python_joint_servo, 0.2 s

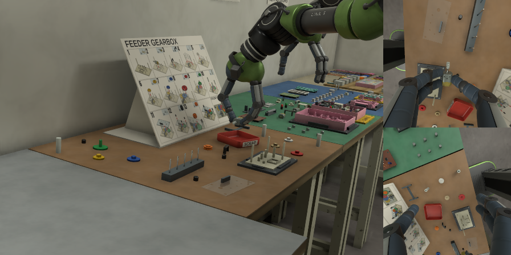R joints -4 -24 117 -15 -56 -156, 372 -223 206, -1 0 -100, -97 26 1, 109, tips 0 -64 146, 12 62 146, -12 62 146. L joints -30 -13 95 -28 -50 -136, 402 87 124, 0 2 -100, 100 5 1, 14, tips 0 16 145, 12 -16 146, -12 -15 146. Torso joints 844. Base. Camera -87 1169 391, 48 -84 -25, -86 -51 9
right.servo_j([-0.078, -0.421, 2.049, -0.263, -0.981, -2.731])
right.gripper.move(0.109)
right.move_thumb(0.000, -0.064, 0.146)
right.move_index(0.012, 0.062, 0.146)
right.move_middle(-0.012, 0.062, 0.146)
left.servo_j([-0.518, -0.223, 1.654, -0.490, -0.879, -2.371])
left.gripper.move(0.014)
left.move_thumb(0.000, 0.016, 0.145)
left.move_index(0.012, -0.016, 0.146)
left.move_middle(-0.012, -0.015, 0.146)
torso.move(0.844)
base.move(0.000, 0.000, 0.000)

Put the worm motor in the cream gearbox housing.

right.gripper.move(0.110)
right.move_index(0.012, 0.063, 0.146)
right.move_middle(-0.012, 0.063, 0.146)
left.servo_j([-0.727, -0.215, 1.562, -0.612, -0.910, -2.125])
left.gripper.move(0.000)
left.move_thumb(0.000, 0.009, 0.143)
left.move_index(0.012, -0.010, 0.145)
left.move_middle(-0.012, -0.009, 0.144)
